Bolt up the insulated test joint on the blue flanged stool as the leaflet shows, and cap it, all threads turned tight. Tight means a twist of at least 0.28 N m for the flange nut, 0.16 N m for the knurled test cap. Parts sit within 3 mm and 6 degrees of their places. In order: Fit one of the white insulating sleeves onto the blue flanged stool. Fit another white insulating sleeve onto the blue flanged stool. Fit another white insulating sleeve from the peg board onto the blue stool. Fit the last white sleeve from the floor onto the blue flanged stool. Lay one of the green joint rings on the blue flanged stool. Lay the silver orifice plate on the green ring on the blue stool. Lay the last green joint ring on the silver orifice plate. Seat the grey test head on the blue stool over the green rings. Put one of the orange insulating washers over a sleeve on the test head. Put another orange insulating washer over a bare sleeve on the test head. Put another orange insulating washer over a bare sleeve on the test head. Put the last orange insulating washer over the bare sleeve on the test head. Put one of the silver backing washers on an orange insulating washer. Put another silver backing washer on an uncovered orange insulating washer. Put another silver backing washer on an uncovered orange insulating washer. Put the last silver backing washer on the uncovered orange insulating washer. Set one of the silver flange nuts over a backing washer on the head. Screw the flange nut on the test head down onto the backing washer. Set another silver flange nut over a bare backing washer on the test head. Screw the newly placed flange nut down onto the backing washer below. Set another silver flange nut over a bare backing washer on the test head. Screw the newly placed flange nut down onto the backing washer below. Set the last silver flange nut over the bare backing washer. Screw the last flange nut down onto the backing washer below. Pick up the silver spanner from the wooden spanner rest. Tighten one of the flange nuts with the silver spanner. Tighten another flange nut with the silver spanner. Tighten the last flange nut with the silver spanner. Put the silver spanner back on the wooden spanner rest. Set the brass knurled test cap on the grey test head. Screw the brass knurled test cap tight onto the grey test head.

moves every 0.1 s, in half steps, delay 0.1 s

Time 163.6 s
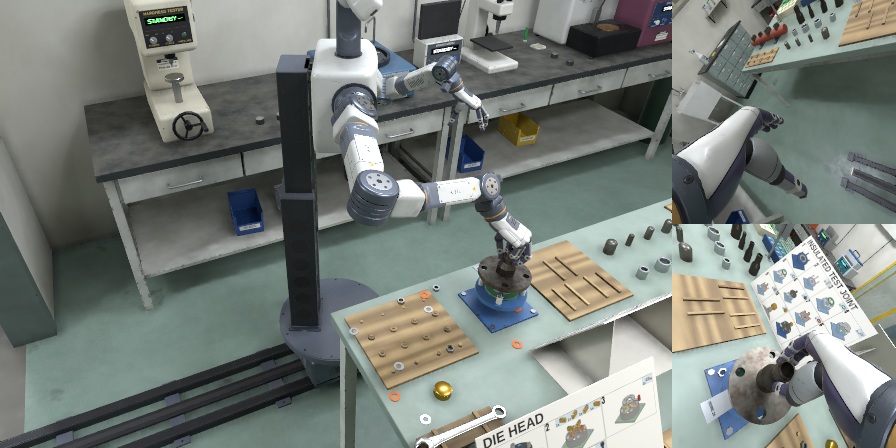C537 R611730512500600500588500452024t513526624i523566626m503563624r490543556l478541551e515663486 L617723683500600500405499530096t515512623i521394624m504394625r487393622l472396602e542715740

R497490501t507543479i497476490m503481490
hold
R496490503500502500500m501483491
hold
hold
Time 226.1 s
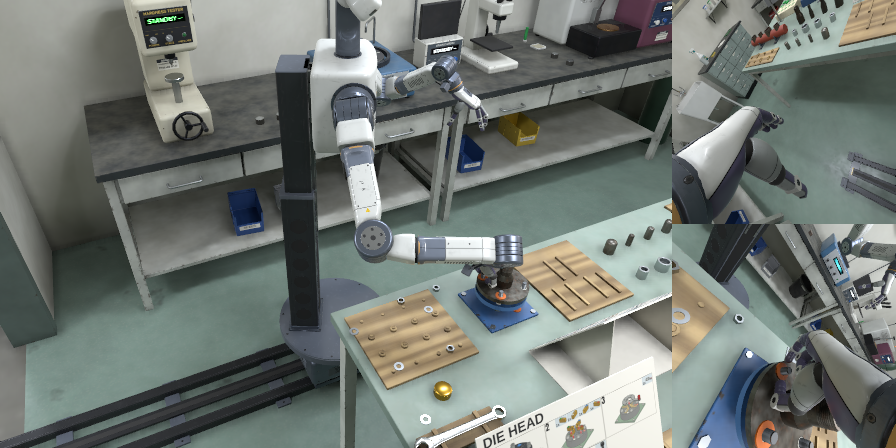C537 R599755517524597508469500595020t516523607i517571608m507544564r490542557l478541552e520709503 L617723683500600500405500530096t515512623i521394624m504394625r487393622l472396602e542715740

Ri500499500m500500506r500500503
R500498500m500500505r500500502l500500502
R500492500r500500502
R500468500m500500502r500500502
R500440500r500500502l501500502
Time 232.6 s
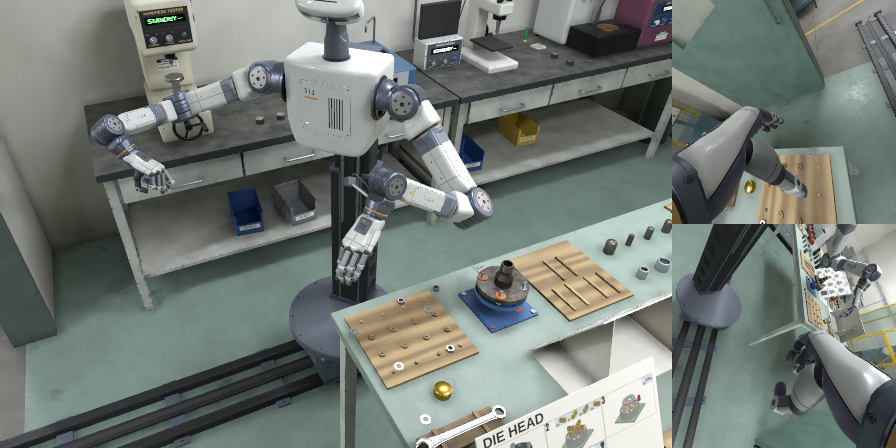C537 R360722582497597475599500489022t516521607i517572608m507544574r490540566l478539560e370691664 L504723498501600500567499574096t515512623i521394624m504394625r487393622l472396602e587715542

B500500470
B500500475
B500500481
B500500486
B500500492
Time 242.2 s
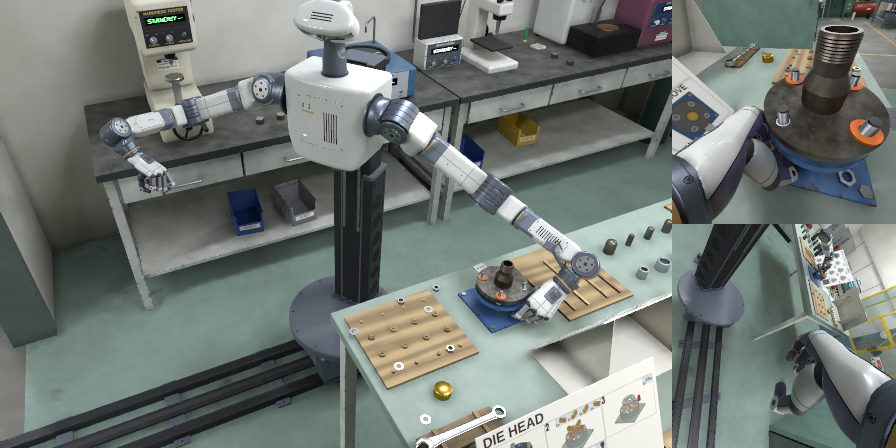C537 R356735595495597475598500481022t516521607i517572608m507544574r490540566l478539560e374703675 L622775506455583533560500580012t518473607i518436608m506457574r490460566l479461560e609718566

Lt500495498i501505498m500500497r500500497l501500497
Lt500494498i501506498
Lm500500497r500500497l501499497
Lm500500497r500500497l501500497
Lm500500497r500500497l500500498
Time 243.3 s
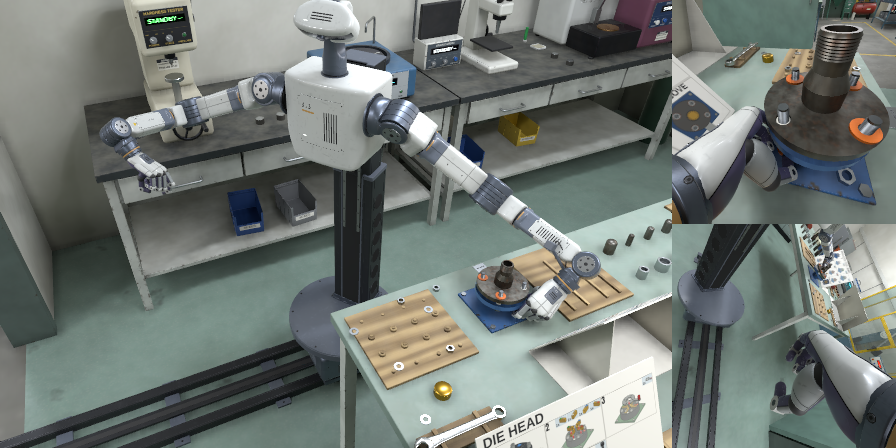C537 R356735595495597475598500480022t516521607i517572608m507544574r490540566l478539560e374703675 L623775506455583533560500580011t518472607i518435608m506456565r490459557l479459552e610717565

L554460517t500497498i501505497l500499499
L551444529t499499499i500504498m500499500r499498500l500499500
L534428525m500500502r499499501l500500501e527468531
L516412517500494500500l501501502
L505398509500486500500i501504498
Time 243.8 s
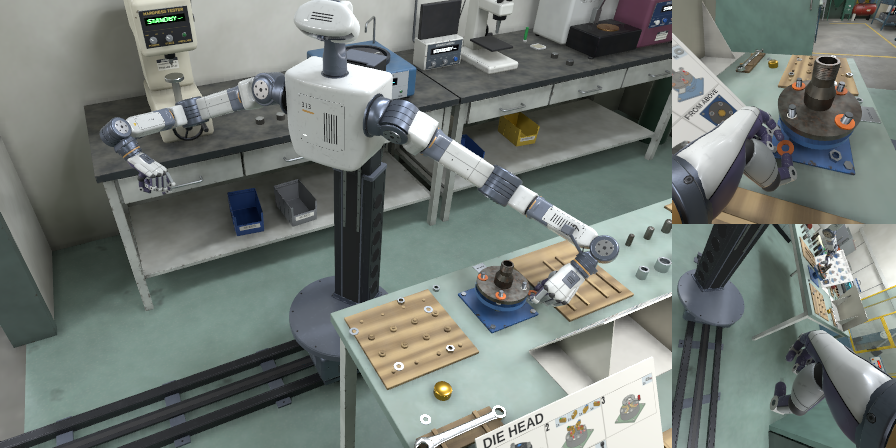C537 R357734595495597475598500480022t516521607i517572608m507544574r490540566l478539560e374703675 L633760510455583533559500581012t517472607i517435608m506456565r490458558l478459552e616709569

L489402499500478500500t500497498i501505498
L469418490500474500500m500500499r500500499l500499499
L455458483502472501500t500496498i501506498m500500498
L450506480501474503500i501507497r500499498
L461530484499480502500t500495498l500500499
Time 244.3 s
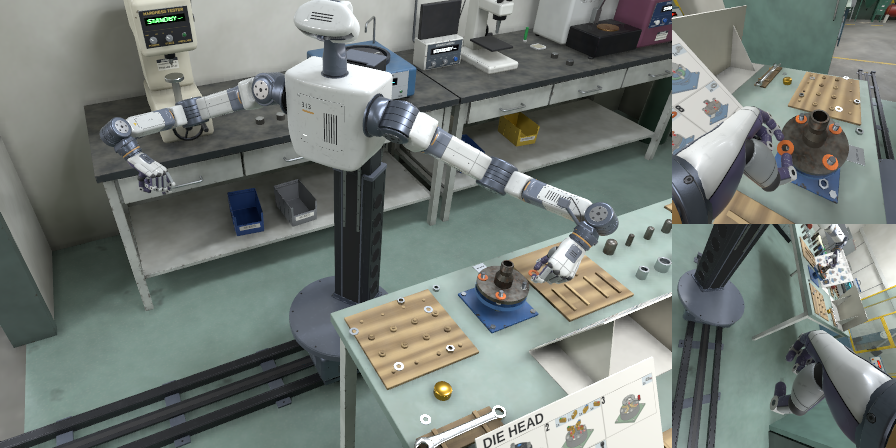C537 R356734595495597475598500480022t516521607i517572608m507544574r490540566l478539560e374703675 L626745508450583523541500591012t517472607i518435608m506456564r490458557l478458552e615714582

L480524490499490502500t500496498
Lt500498498i501505498
Lt500499499i500504499m500500501r500501501l501500501
Lm500500502r500501502
Li501504498l501501502
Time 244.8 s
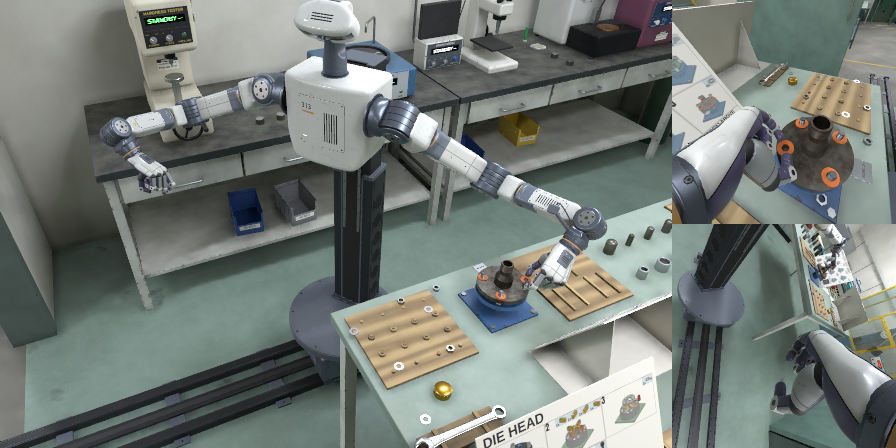C537 R356734595495597475598500481022t516521607i517572608m507544574r490540566l478539560e374703675 L623748507448583521537500593012t517472607i517436608m506456564r490458557l478459552e613717584

Lm500500502
hold
hold
L500504500
L500510500
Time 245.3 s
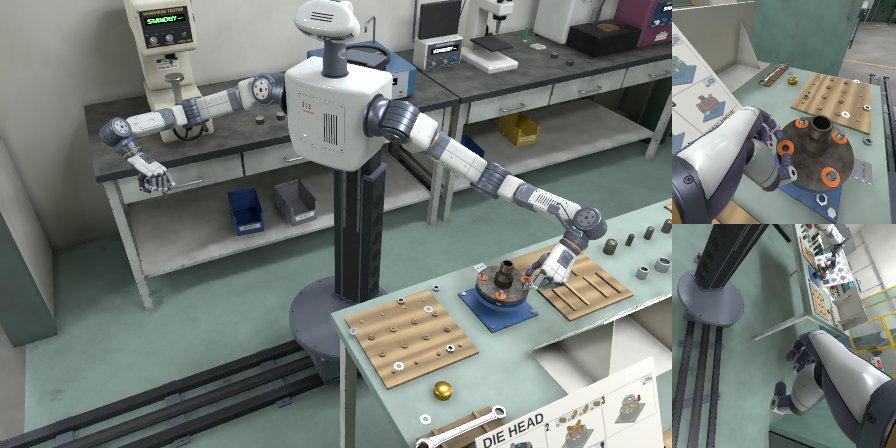C537 R356734595495597475598500481022t516521607i517572608m507544574r490540566l478539560e374703675 L623748507448583520537500593012t517473607i518436608m506456566r490458558l479460553e613717584

L500514500
L500514500
L500514500
L500516500
L500520500
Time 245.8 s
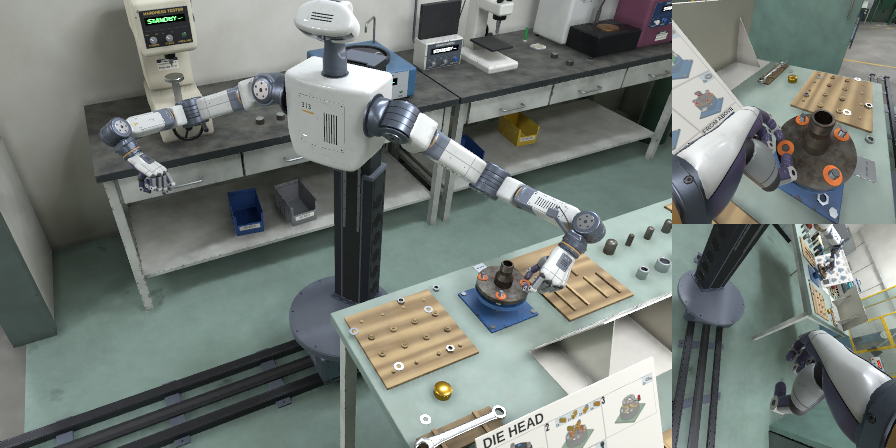C537 R357734595495597475598500481022t516521607i517572608m507544574r490540566l478539560e374703675 L623752507448583521537500593012t517473607i518436608m506456566r490458558l479460553e613718584

L500522500
L500516500
hold
hold
Li500503499r500500501
Lt500499500i500501500r500500501
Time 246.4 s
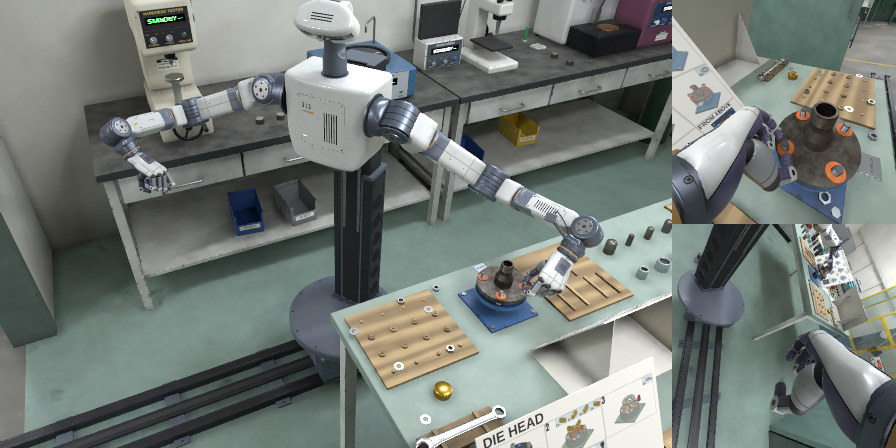C537 R356734595495597475598500481022t516521607i517572608m507544574r490540566l478539560e374703675 L623755507448583521537500593012t518473607i518436608m506456566r490458559l479460553e612719583

Lt500501500i500499500r500500499
Lt500504501i500497500r500500499
Lt499506500i499494500
Lt499508501i499493500m500501504r500501503l500500502
Lt498507500m500501505r500502503
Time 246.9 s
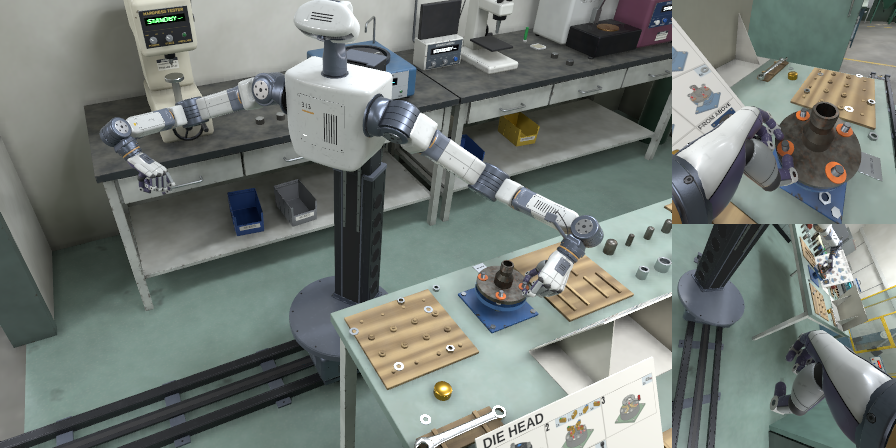C537 R356734595495597475598500481022t516521607i517572608m507544574r490540566l478539560e374703675 L623755507448583521537500593018t518477607i517431608m506456566r490458559l479460553e612719583

Lt499505499i500497499m500500506r500502504
Lt499502499m500500504r500501503l500500502
L500500500t499501499
L500494500m500500501r500500502l500500502
L498472499t500499500r500500502l500500502
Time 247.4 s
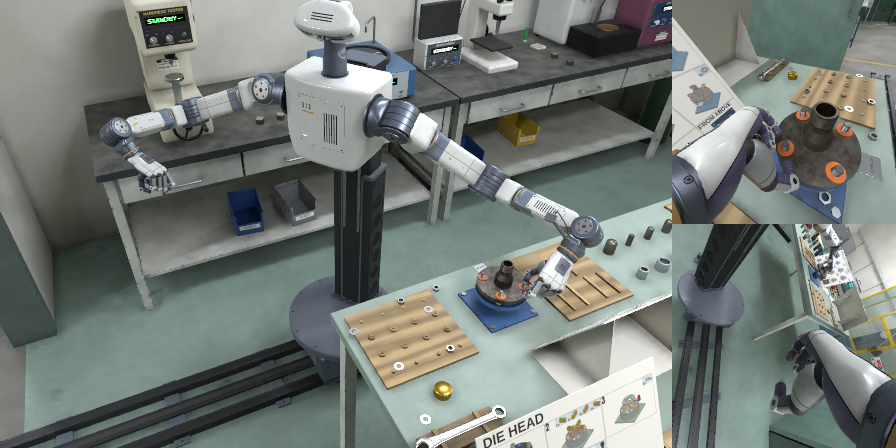C537 R357734595495597475598500481022t516521607i517572608m507544574r490540566l478539560e374703675 L623755507448583521537500593025t516482606i517427607m506457574r490460564l478460557e612719583

L495450491499502497500t501497500
L479450465495512491500
L459468438494522486500t500499500l501501501
L435486427491530482500t500499500i500502500r500499500e504484451
L423496434488532479500t500499500i500501500r500499501e500490462
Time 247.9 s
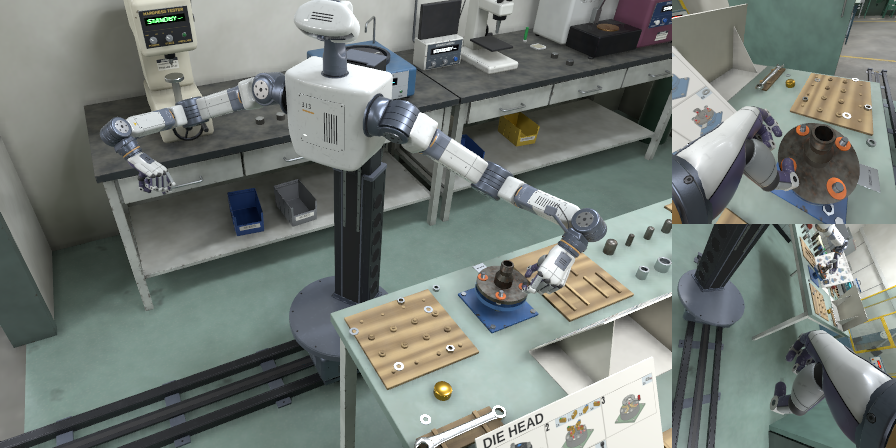C537 R357734595495597475598500481022t516521607i517572608m507544574r490540566l478539560e374703675 L619747501454586522544500590023t517480606i517427607m506456574r490460565l478460559e614716579

L406498459485532480500t500498500i500502500r500499500
L395498483484532481500t500499500i500500501
L388504502483532481500
L391512510482532482500i500499500
L394522522481532484500r500501500
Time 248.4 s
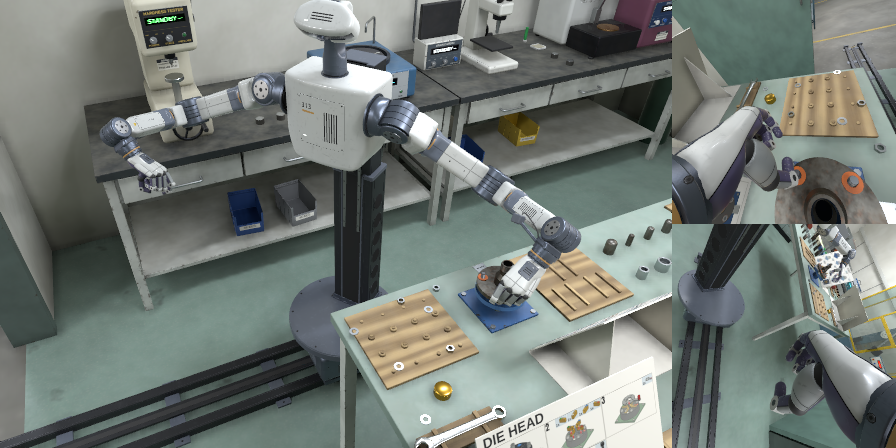C537 R356734595495597475598500481022t516521607i517572608m507544574r490540566l478539560e374703675 L595747492478595520569500573020t517478606i517429608m506456574r490459566l479461559e612718577

L399532531480532486500
L403540540480532486500
L406544544479532488500i500501500e485522540
L411544546481530489500
L420540542483528490500
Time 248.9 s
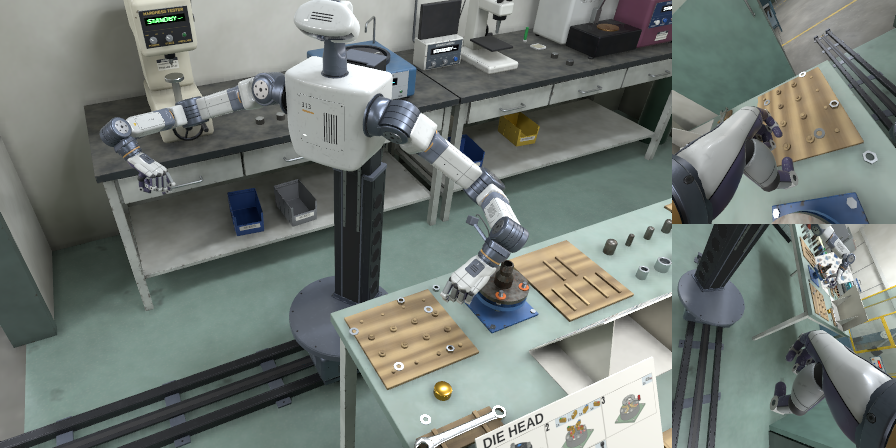C537 R356734595495597475598500481022t516521607i517572608m507544574r490540566l478539560e374703675 L573754499493599509584501553020t517478606i517428607m506456574r490460566l479461559e608724584

L441528530488520492500
L463518518491512496500
L485510508496506498500
L494504504
L500500500
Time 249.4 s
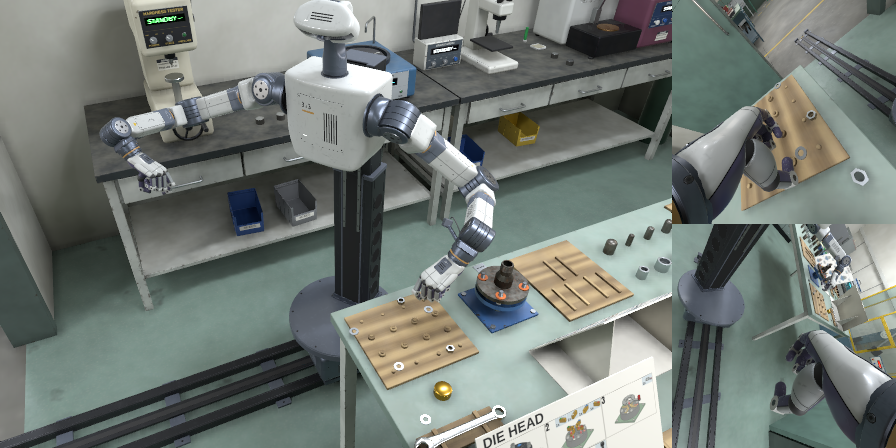C537 R356734595495597475598500481022t516521607i517572608m507544574r490540566l478539560e374703675 L560761506500600500592500540020t517478606i517429607m506456574r490460566l479461559e606726589

hold
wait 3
L500516500
L501534498
L501554498
L503560499
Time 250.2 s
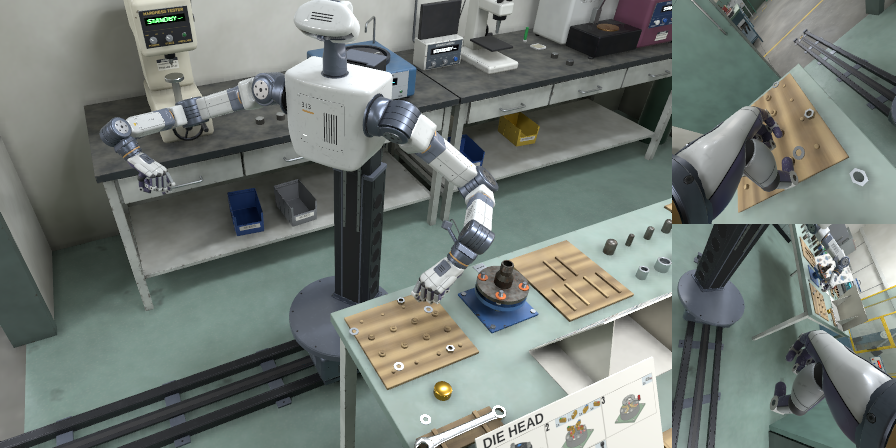C537 R356734595495597475598500481022t516521607i517572608m507544574r490540566l478539560e374703675 L561765506500600500592500539020t517478606i517429607m506456574r490460566l479461559e605727589

L502554501
L500540500
L498524499
hold
hold
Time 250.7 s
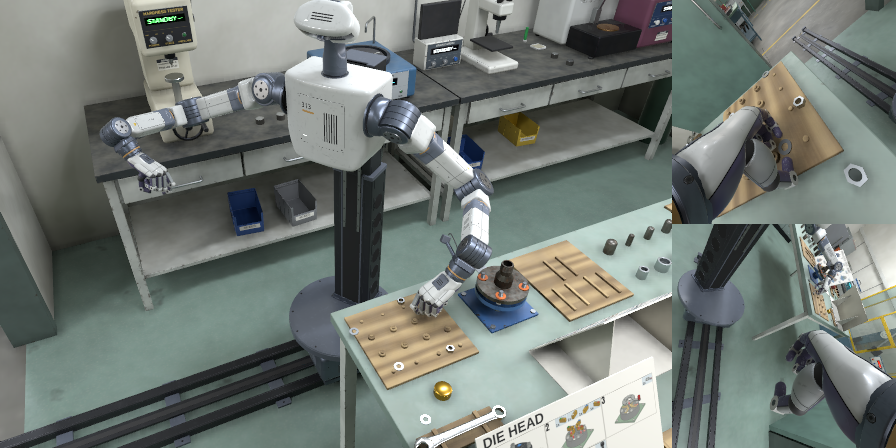C537 R356734595495597475598500481022t516521607i517572608m507544574r490540566l478539560e374703675 L561775505500600500592500539020t517478606i517430607m506456574r490460566l479461559e603729590

L502502501t500495500i500504501
hold
Li500504501
Lt501498500i501505500
Lt501498500
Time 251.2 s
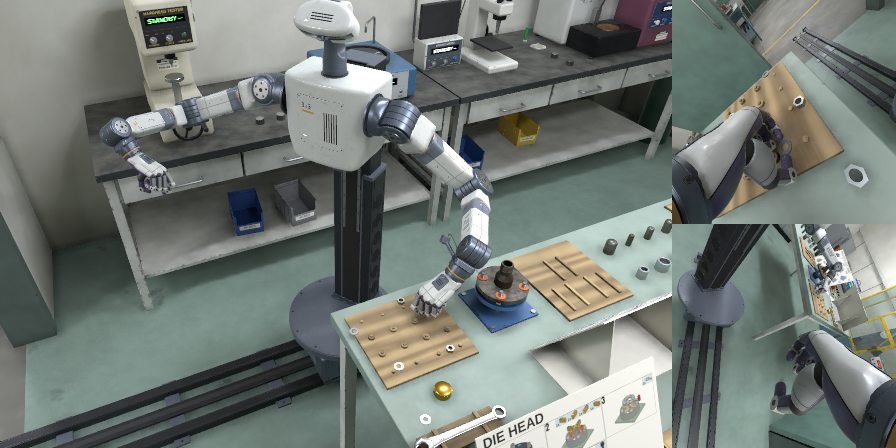C537 R356735595495597475598500480022t516521607i517572608m507544574r490540566l478539560e374703675 L561775505500600500592500540012t517473606i517434607m506456574r490460566l479461559e603729591

Lt500498500i500505500
Lt500497500i500504501
Lt500500499i500501500
Lt500497498i500503498m500500499r500499498l500500499
Lm500500497r500500497l500500497
Lt501496499i501504499r500500497
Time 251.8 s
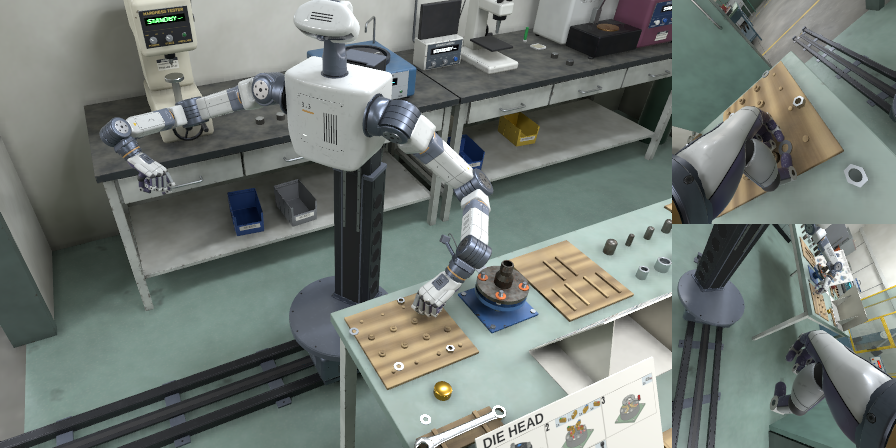C537 R356735595495597475598500481022t516521607i517572608m507544574r490540566l478539560e374703675 L561775505500600500592500540010t517472606i518436607m506456573r490460565l479461559e603729591

Lt500496499i501506499m500500497r500500497l501500498
Lt500496498i501507498m500500497r500500497l501499498
Lt500495498m500500497r500500497l501499498
hold
Lm500500497r500499497l500500498
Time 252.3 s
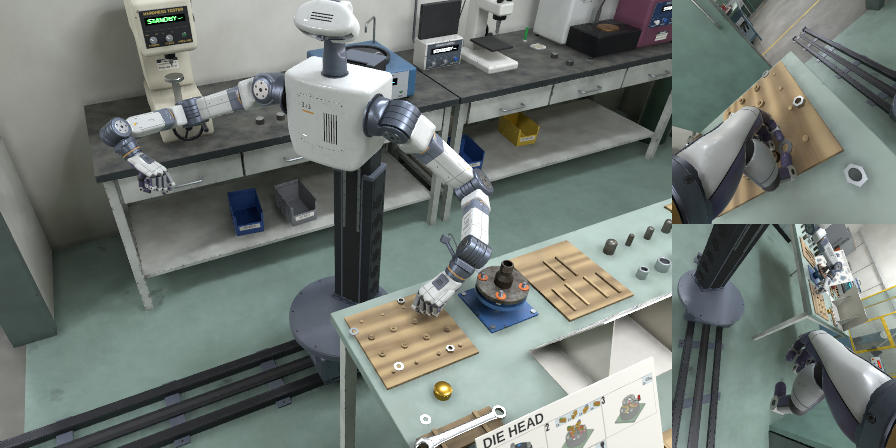C537 R356734595495597475598500481022t516521607i517572608m507544574r490540566l478539560e374703675 L561775505500600500592500540010t517471607i518436608m506456568r490460560l479460554e603729591

L500492500
L500474500m500500497l500500498
L509450491m500499497r499499498l500499498
L525430481t500498498i501504498m500499498l500499499
L545420466500502500500m500499500r499499500l500499500
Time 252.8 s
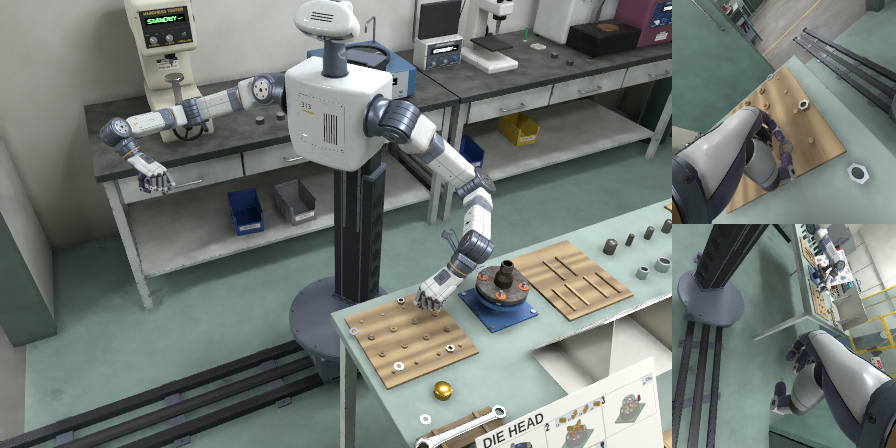C537 R356734595495597475598500481022t516521607i517572608m507544574r490540566l478539560e374703675 L563767504500600500592500540010t517471607i518437608m506455563r490459557l478459551e606727589

L559420455500504500500m500500502r500499502l500500501
L570424447500506500500l500500502
L573424444m500501502
L578432449500504500500r500500501l501501501
L583444456500504500500m500500501
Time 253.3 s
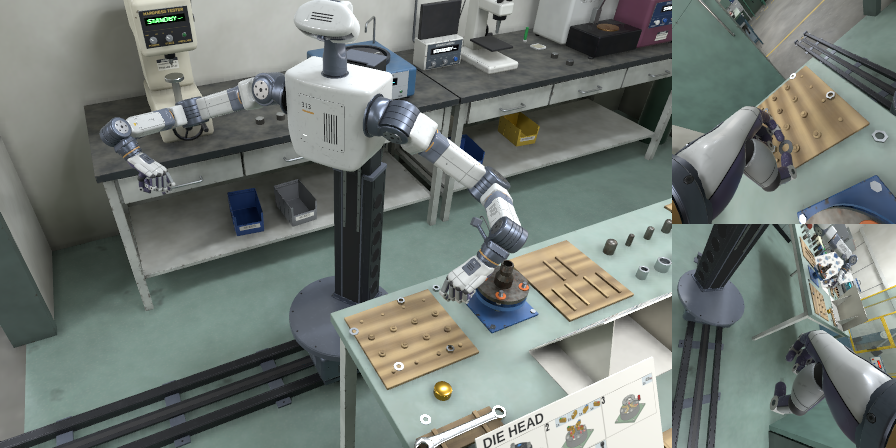C537 R356734595495597475598500480022t516521607i517572608m507544574r490540566l478539560e374703675 L579748492500600499593500536010t518471607i518436608m506456566r490458559l478459554e612718576

L593466467500504500500
L601484480500504500500
L594504507501504498500
L576520541501504498500
L551528560501504498500t500497499i501505498m500500499r500500499l500499499
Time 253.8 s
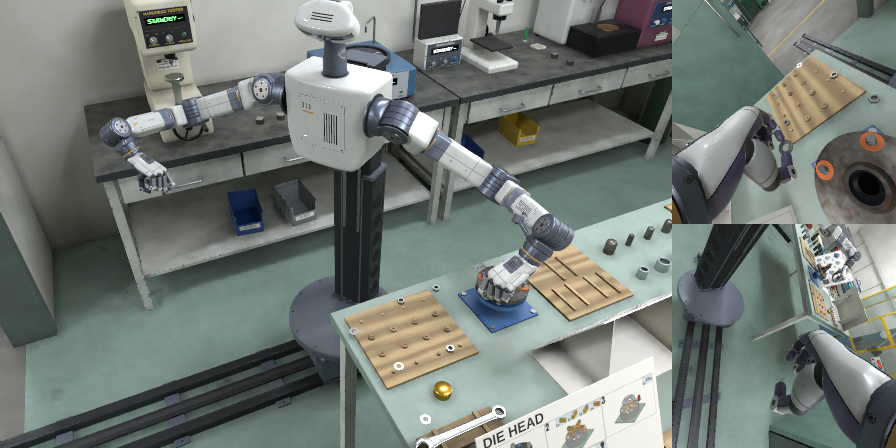C537 R357734595495597475598500480022t516521607i517572608m507544574r490540566l478539560e374703675 L601745490500600500594500533010t518471607i518436608m506456566r490458559l479460554e614713573

L530524557t499499499i500504498
L513516537
L505508518m500500501r500500501l500500501
L501504503500502500500
L500500500
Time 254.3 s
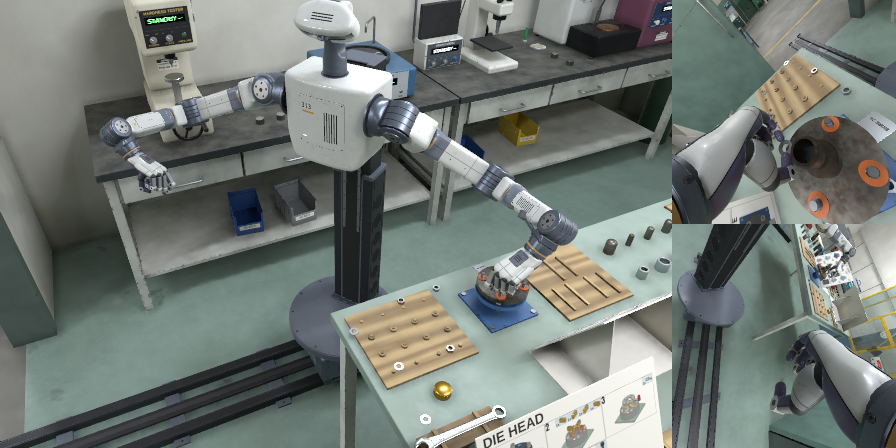C537 R356734595495597475598500480022t516521607i517572608m507544574r490540566l478539560e374703675 L605749498500600500595500532010t517471607i518437608m506456566r490458559l478459554e614716580

hold
hold
hold
hold
L501504498
L500508500
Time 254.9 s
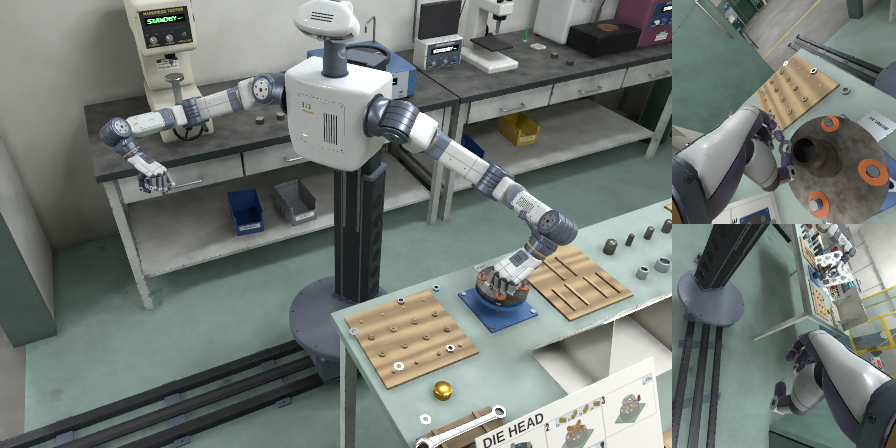C537 R356734595495597475598500481022t516521607i517572608m507544574r490540566l478539560e374703675 L605749498500600500595500531010t517471607i518437608m506456567r490458559l478459554e614716580

L498510499
L498512499
L501512498
L500514500
L500516500
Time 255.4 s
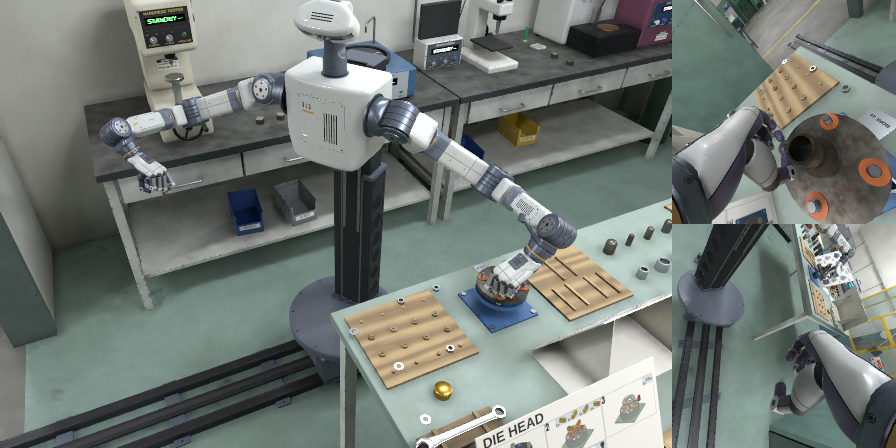C537 R356734595495597475598500481022t516521607i517572608m507544574r490540566l478539560e374703675 L605752498500600500595500531010t517471607i518437608m506456567r490458559l478459554e613717580

L500518500
L500512500
L500506500
hold
hold
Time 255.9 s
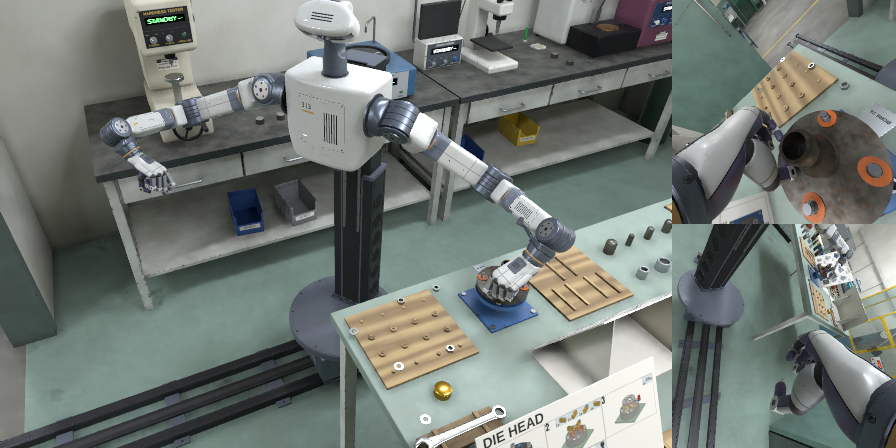C537 R356734595495597475598500481022t516521607i517572608m507544574r490540566l478539560e374703675 L605754498500600500595500531010t517471607i518437608m506456567r490458559l478459554e613717580

hold
Lt500499499i501502499
Lt500499500i500501500
Lt500502500i500498500
Lt499505500i499495500
Lt499507500i499492500m500500502r500501502l500501501
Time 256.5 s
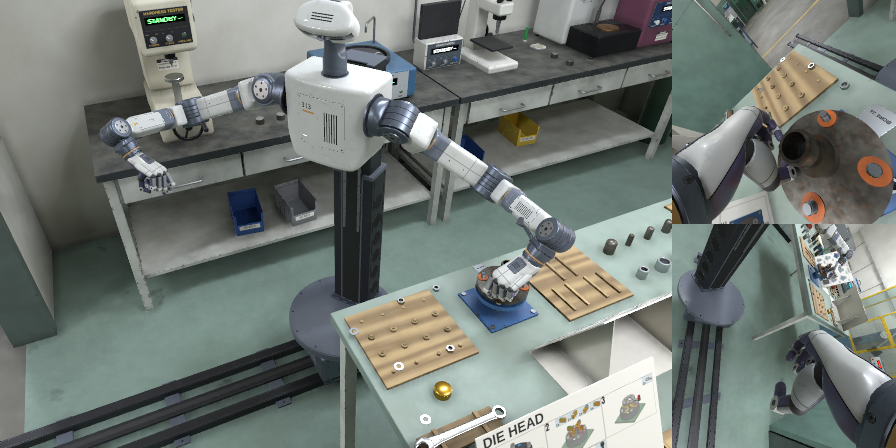C537 R356734595495597475598500481022t516521607i517572608m507544574r490540566l478539560e374703675 L605754498500600500595500531012t517472607i518436608m506456567r490458559l478459554e613717580

Lt499504500m500501505r500500502l501502503
Lt500502500m500501505r500500503l501501504
Lm500500504r500500502l501501504
Lm500500503r500500502l500500502
L500498500r500500502l500500502
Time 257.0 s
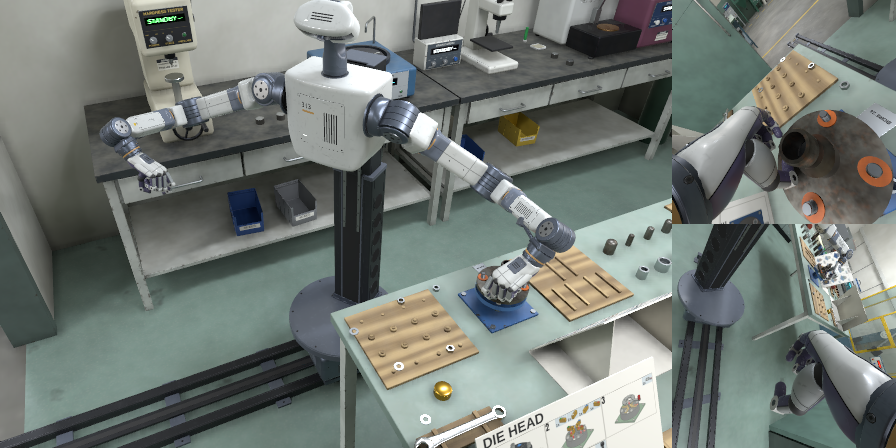C537 R356734595495597475598500481022t516521607i517572608m507544574r490540566l478539560e374703675 L605754498500600500595500531020t517478607i517428608m506457573r490458563l479461559e613717580

L498484499l500500501
L494458499r500501501
L470454497500498500500r500501501
L429476490e498502499
L396504486500498500500r500501501
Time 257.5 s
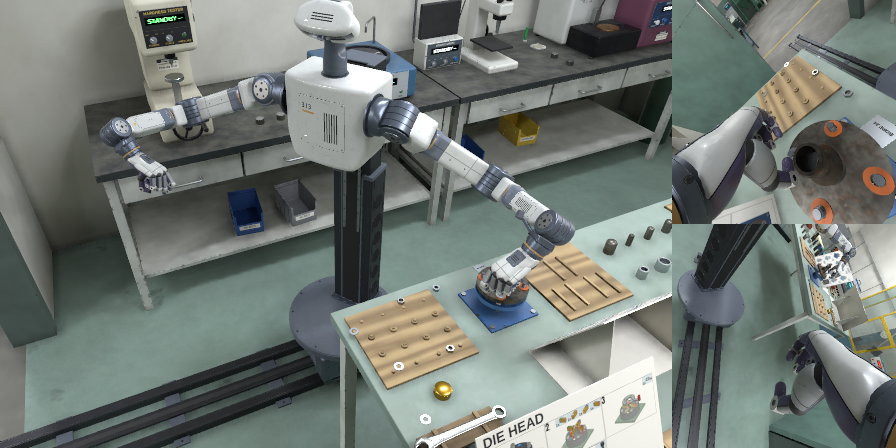C537 R357734595495597475598500481022t516521607i517572608m507544574r490540566l478539560e374703675 L599748497500600500595500532020t517478607i517428608m506457574r490459565l479461560e613717580

L381516485500498500500
L379520484500496500500
L377520483
L376518485499496502500
L376518485499496502500
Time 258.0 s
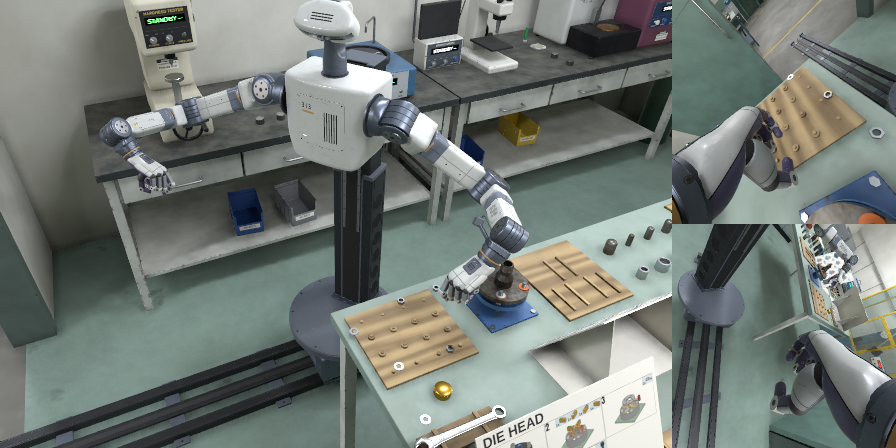C537 R357734595495597476598500481022t516521607i517572608m507544574r490540566l478539560e374703675 L570752494501600500594499534020t517478607i517428608m506457574r490460566l479461560e609721576

L377518483
L379518484500496500500
L377518483
L377518483499496502500
L377518483
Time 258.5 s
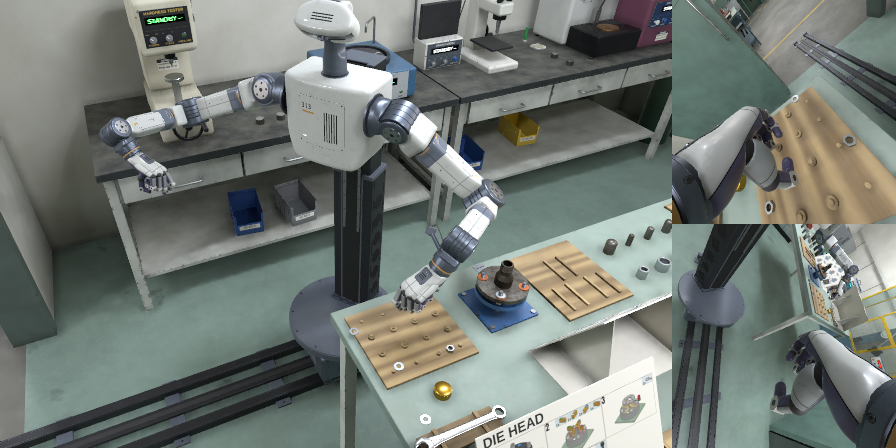C537 R357734595495597476598500481022t516521607i517572608m507544574r490540566l478539560e374703675 L540756490501600500593499537020t517478607i517428608m506457574r490460566l479461560e604724564

L379518484499496502500
L381518485
L388518484500496500500
L409514487
L435510491
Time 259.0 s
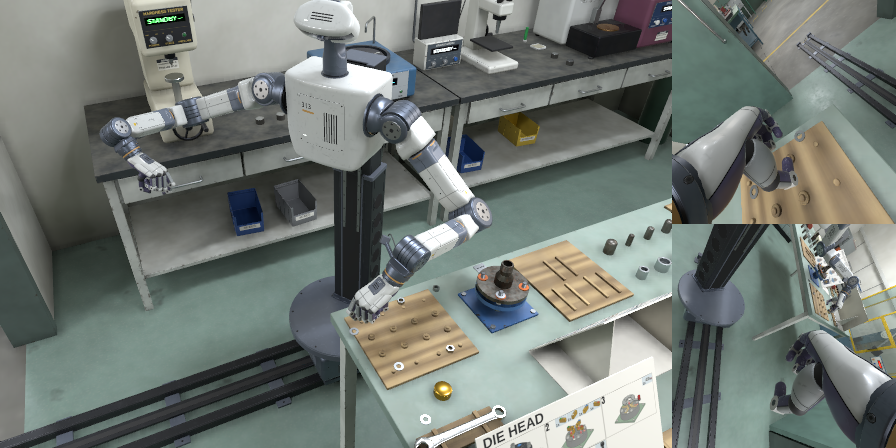C537 R356735595495597476598500481022t516521607i517572608m507544574r490540566l478539560e374703675 L512760487501600501592499539020t517478607i517428608m506457574r490460566l479461560e590730551

L464504496
L486502498
hold
hold
hold
hold
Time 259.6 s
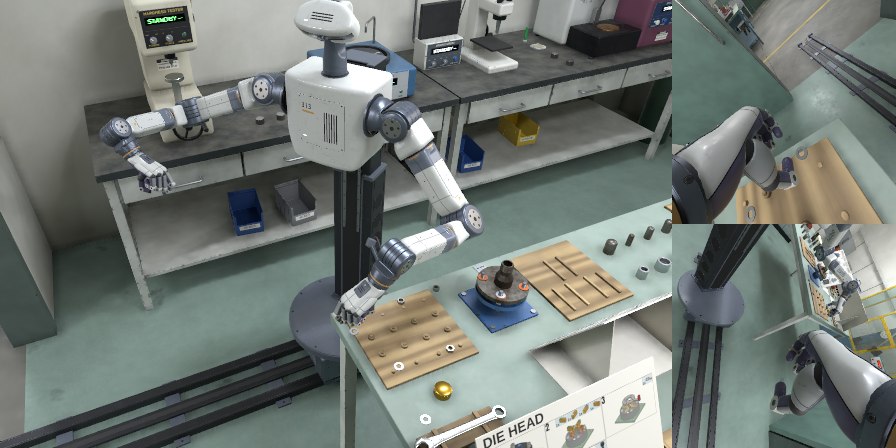C537 R356734595495597475598500480022t516521607i517572608m507544574r490540566l478539560e374703675 L508761486500600500592499540020t517478607i517428608m506457574r490460566l479461560e587732549

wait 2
L499516502
L501532503
L501552503499500502500
L501558503e492520525
L501556503
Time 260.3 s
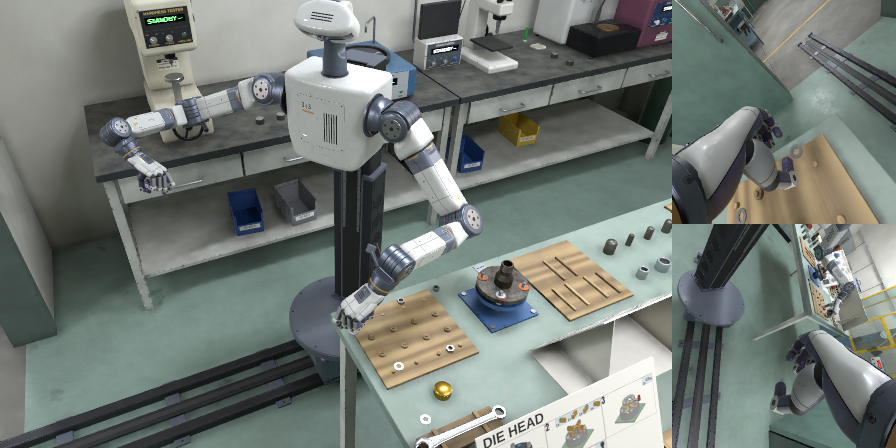C537 R356734595495597475598500481022t516521607i517572608m507544574r490540566l478539560e374703675 L508770487500600500592500540020t517478607i517428608m506457574r490460566l479461560e586734552

L499542502
L500524500
hold
hold
Lt501495500i501505500
hold
